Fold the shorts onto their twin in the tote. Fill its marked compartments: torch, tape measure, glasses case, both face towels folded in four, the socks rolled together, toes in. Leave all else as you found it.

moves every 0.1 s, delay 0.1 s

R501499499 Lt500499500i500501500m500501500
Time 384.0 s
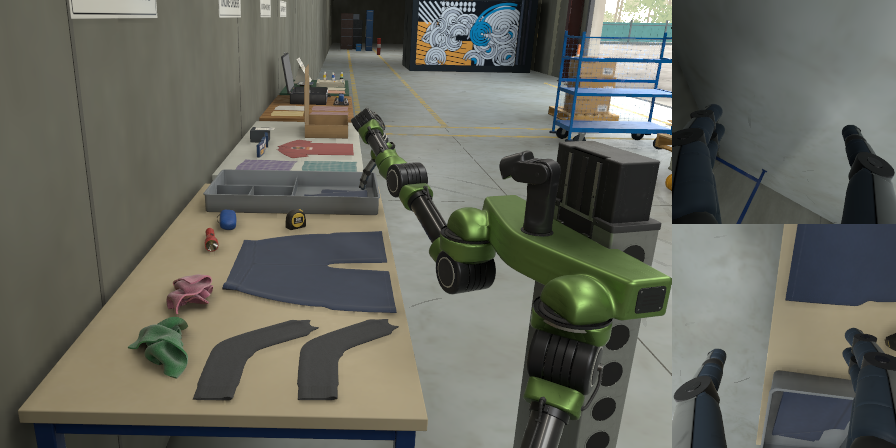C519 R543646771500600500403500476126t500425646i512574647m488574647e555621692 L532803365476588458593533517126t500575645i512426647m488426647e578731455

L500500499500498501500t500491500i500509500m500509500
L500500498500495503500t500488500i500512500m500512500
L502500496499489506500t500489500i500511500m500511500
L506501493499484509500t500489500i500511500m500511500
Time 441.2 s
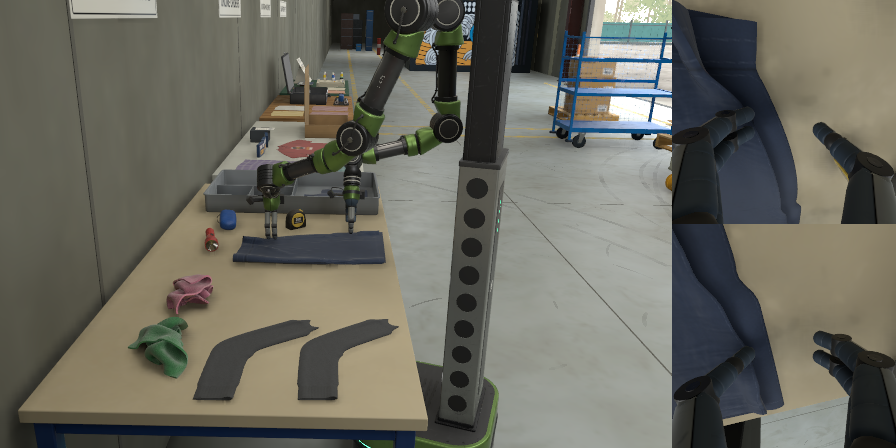C519 R516681764501599517502483599064t500459645i512540647m488540647e597594774 L448680744500598517501483598064t500541646i512460646m488460647e516587686

R500493522 L499493519
R500485518 L499485516
R500478513 L499478512
R501476508 L499476508
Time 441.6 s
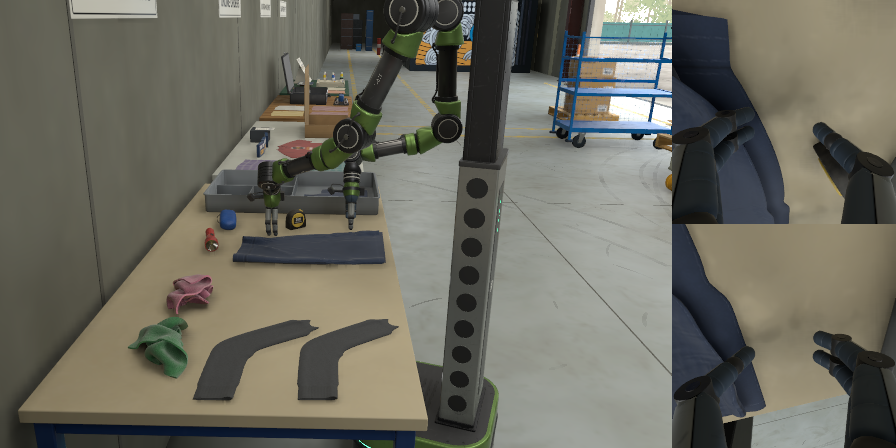C519 R516679772501599517502483599064t500459645i512540647m488540647e598594773 L447679751500598517501483598064t500541646i512460646m488460647e515586688

R501479504 L500480504
R501487502 L500487501
hold
L500497500
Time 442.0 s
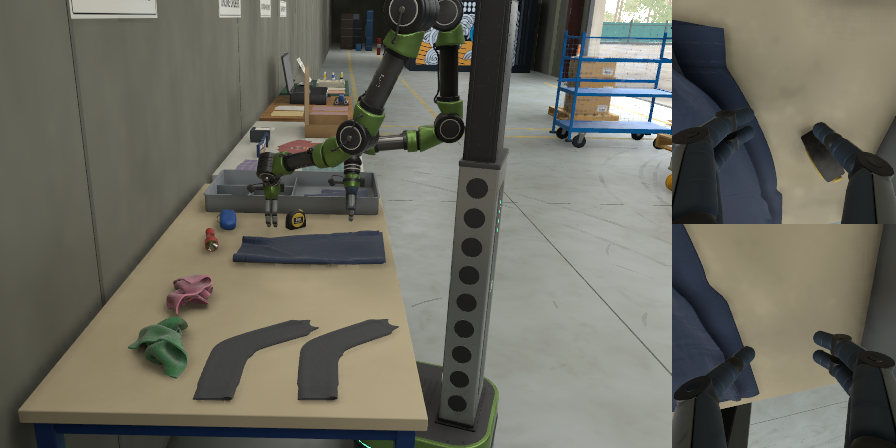C519 R516672774500599517502483599064t500459645i512540647m488540647e599594773 L447672753500598517501483598064t500541646i512460646m488460647e517587688

hold
hold
hold
B498501504
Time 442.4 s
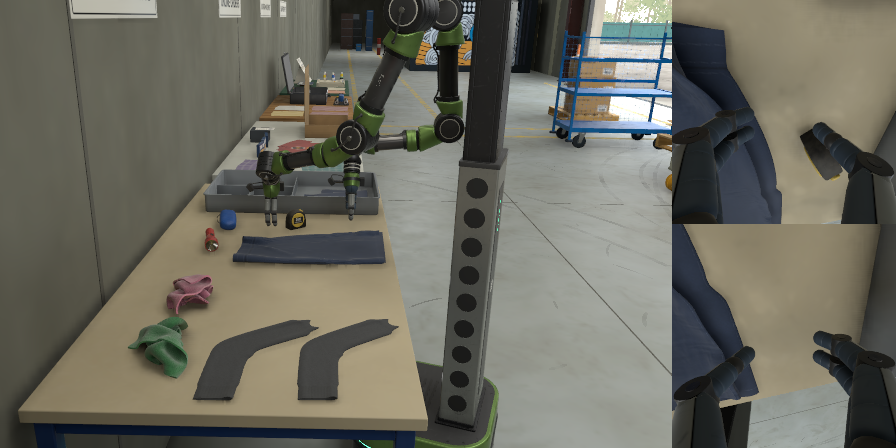C519 R516672774501599517502483599064t500459645i512540647m488540647e599594773 L447671753500598517501483598064t500541646i512460646m488460647e517587688

B493503516
R501499499 B486505534
B480508551
B475510562
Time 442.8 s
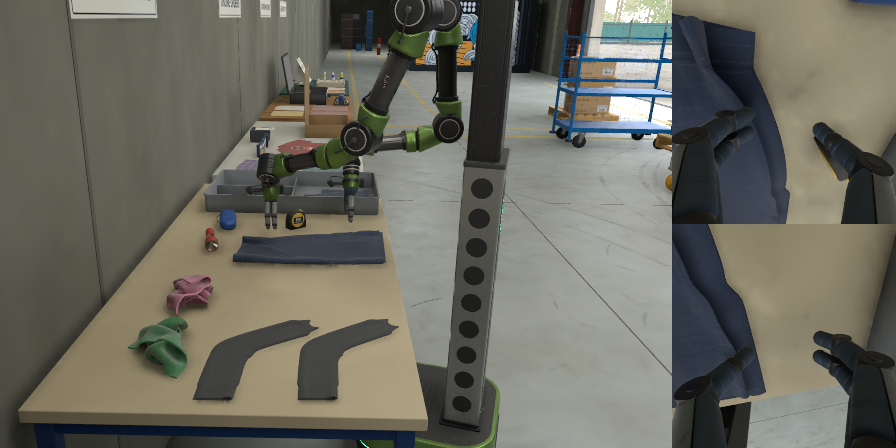C519 R515672767500599517496483599064t500459645i512540647m488540647e599594771 L447672742499599517495483598064t500541646i512460646m488460647e521587683

B472511568
B471511568
B474510562
B480508550
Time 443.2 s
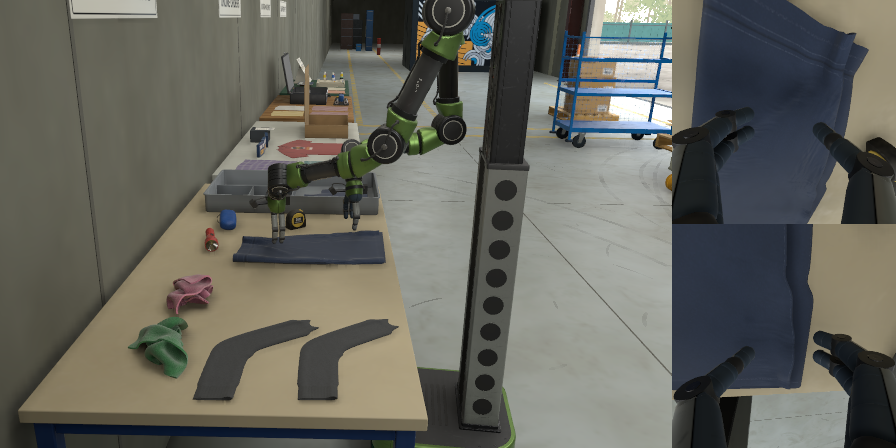C519 R516672743496598517477483596064t500459645i512540647m488540647e598594765 L455671706496598517476482596064t500541646i512460646m488460647e537587663

B487505534
B494502516
hold
hold
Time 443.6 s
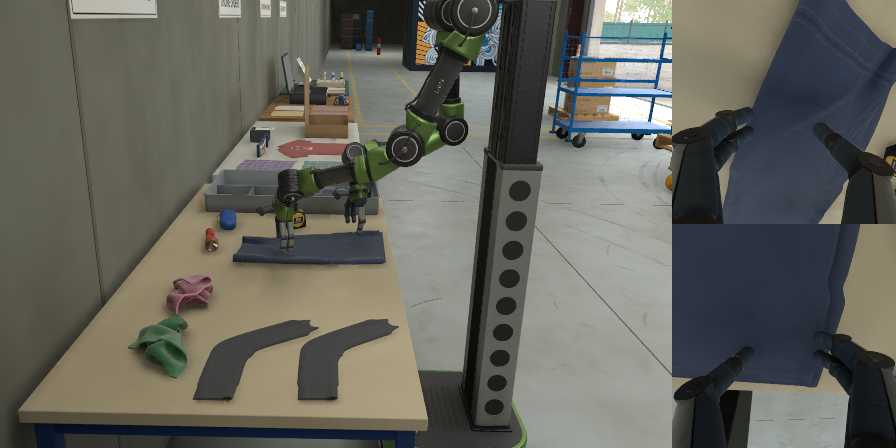C519 R518672734495598516469483594064t500459645i512540647m488540647e597594761 L460671692494598517468482593064t500541646i512460646m488460647e547587654

hold
hold
hold
hold
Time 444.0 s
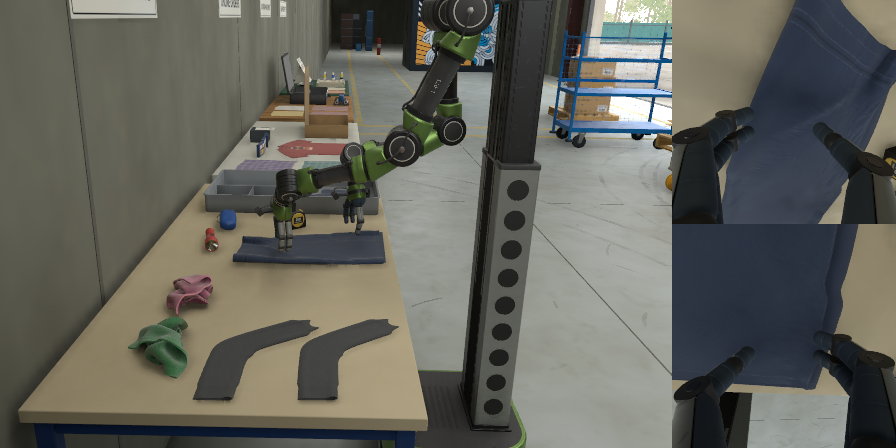C519 R517672735495599516469483594064t500459645i512540647m488540647e597594761 L459672693495598516469483593064t500541646i512460646m488460647e547587654

hold
hold
hold
hold
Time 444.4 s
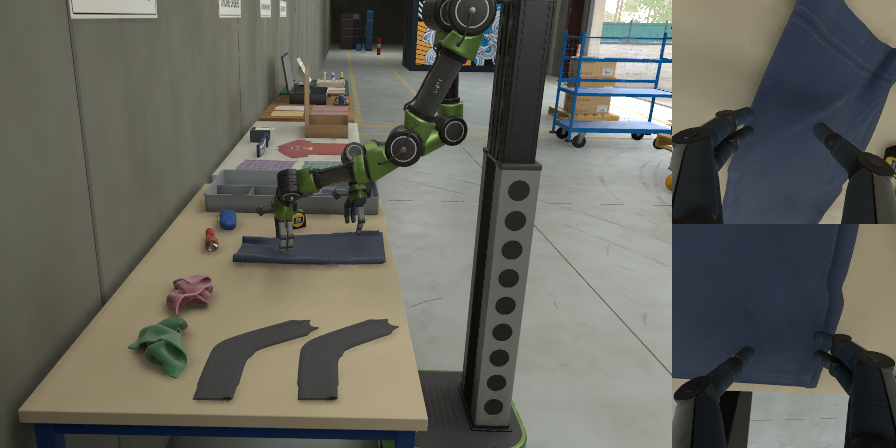C519 R518672735495599516469483594064t500459645i512540647m488540647e597594761 L459671692494598517469483593064t500541646i512460646m488460647e547587654

hold
Re501505500 L502498500e502506500
R502498500e502509500 Le504511500
Re502513501 Le505516499
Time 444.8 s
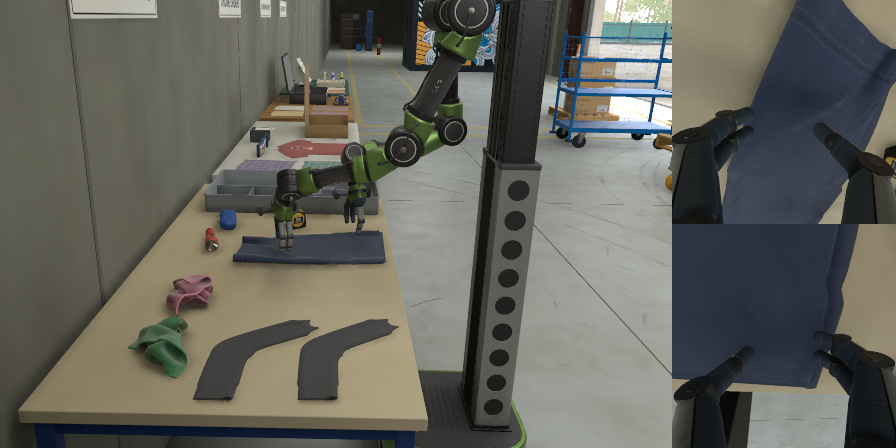C519 R517672735495599516469483594064t500459645i512540647m488540647e597594761 L459671692494598517469483593064t500541646i512460646m488460647e547587654

Re502515501 Le505518499
Re502518501 Le506520499
Re502520501 Le506523499
Re502523501 Le506526499
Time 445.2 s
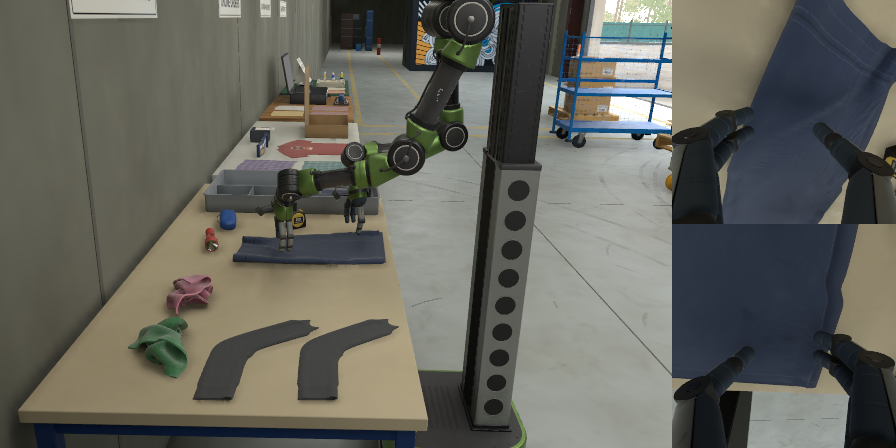C519 R518672735495599516469483594064t500459645i512540647m488540647e598599761 L459671692494598517469483593064t500541646i512460646m488460647e549593654

Re501525500 Le506528499
Re501527500 Le505529499
Re500528500 Le505529499
Re500528500 Le504529499
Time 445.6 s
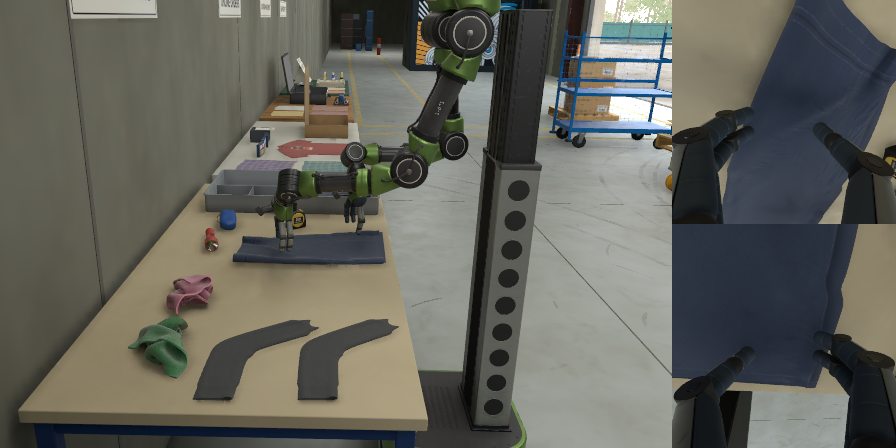C519 R518672735495599516469483594064t500459645i512540647m488540647e599606762 L459671692494598517469482593064t500541646i512460646m488460647e552602653

Re499528500 Le503529500
Re498528500 Le502528500
Re498528499 Le501528500
Re497528499 Le500528500
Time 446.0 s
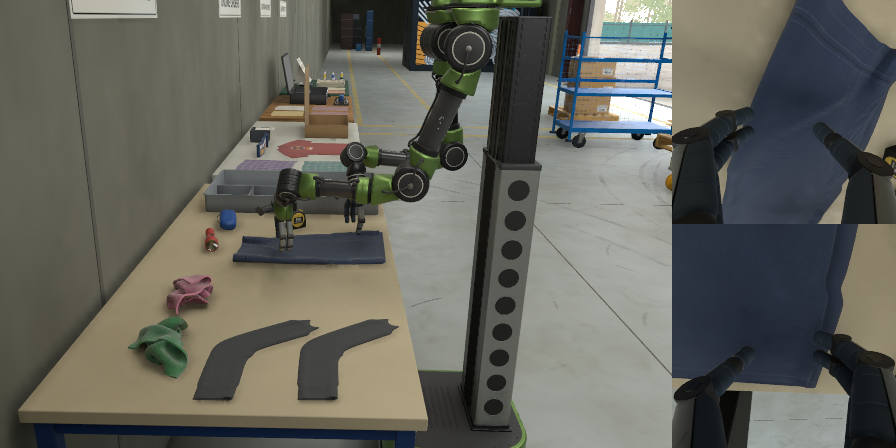C519 R518672735495599516469483594064t500459645i512540647m488540647e599615762 L459671692494598517469482593064t500541646i512460646m488460647e553611653

Re496528499 Le499528500
Re496527499 Le499526500
Re495524499 Le498523500
R501500500e496520499 Le498519500
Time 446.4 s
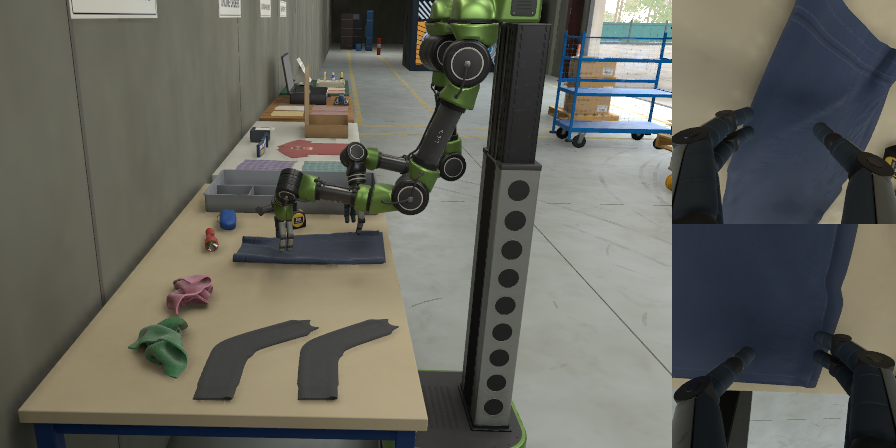C519 R518672735495599516469483594064t500459645i512540647m488540647e599625762 L459671692494598517469483593064t500541646i512460646m488460647e554620653

R501501500e496517499 L501500500e498516500
Re496514499 Le498512500
hold
hold
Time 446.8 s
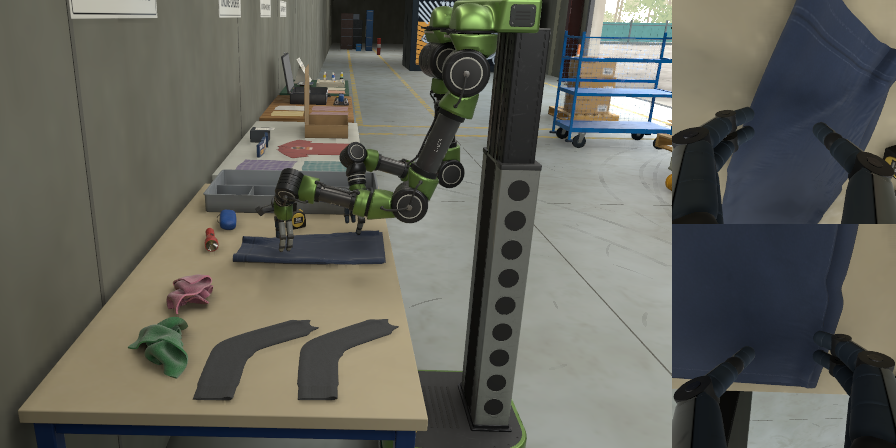C519 R518672735495599516469483594064t500459645i512540647m488540647e598631761 L459671692494598517469483593064t500541646i512460646m488460647e553626653

hold
hold
R492500495500504500500t500505500i500495500m500495500 L499500496500498500500t500495500i500505500m500505500
R482500491500508500500 L497499493499496499500
R468500484500514500500t500505500i500495500m500495500 L493499488499494498500t500495500i500505500m500505500
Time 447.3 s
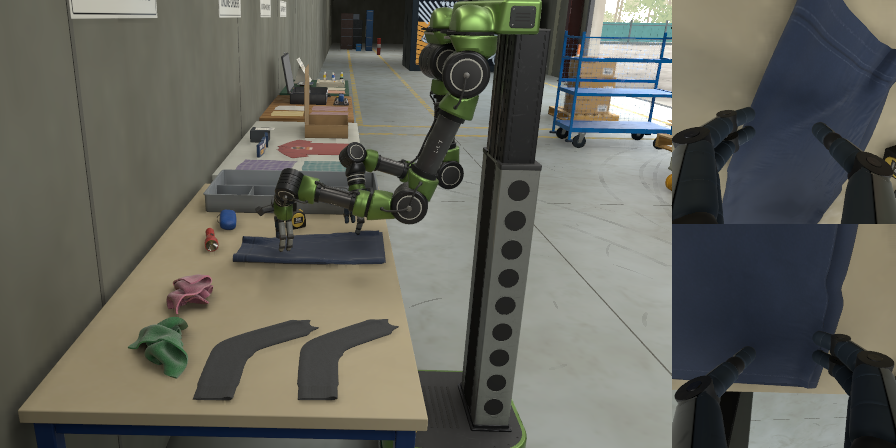C519 R516672734495599516471483594060t500461646i512538647m488538647e597632761 L459671692494598516468483593060t500539646i512462646m488462647e553627653

R458500480501518500500t500501500i500499500m500499500 L491498485499492497500t500495500i500505500m500505500
R451500478501521500500t500508499i500494499m500494499 L489498484499490497500i500503500m500503500
R450499477501523500500t500503500i500497500m500497500 L489498484498490497500t500488498i500509499m500509499
R451499479500523501500t500507499i500494499m500494499 L489498486498490497500t500496500i500503500m500503500
